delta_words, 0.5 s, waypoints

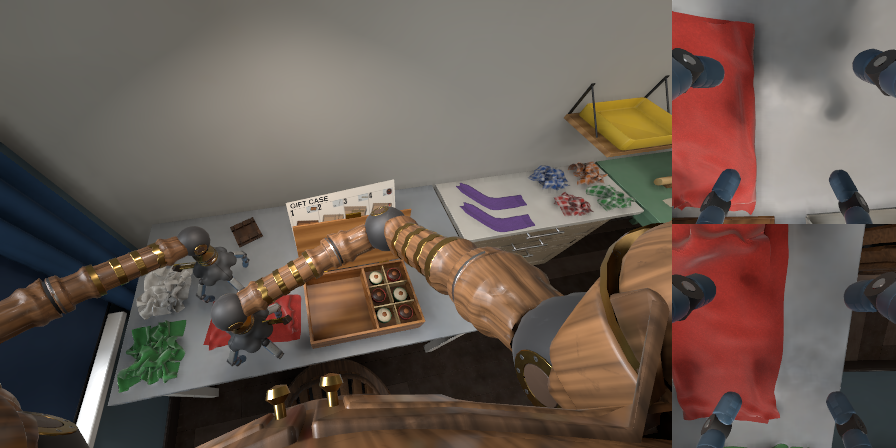R -239 899 173, 1 100 0, -59 0 -81, 139, tips 0 -85 179, 77 0 179, 0 74 179, -74 0 179. L -385 905 365, 0 100 0, -81 0 58, 143, tips 0 85 179, 77 0 179, 0 -77 179, -79 0 179. Base. Camera 1010, 0 83 56, 100 0 0

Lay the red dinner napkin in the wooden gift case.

R left 11 down 6 near 3 cw 1 close 40t500520500i477500500m500477500r523500500 L right 15 down 4 near 2 cw 1 close 38t500482500i478500500m500522500r522500500 B500500500
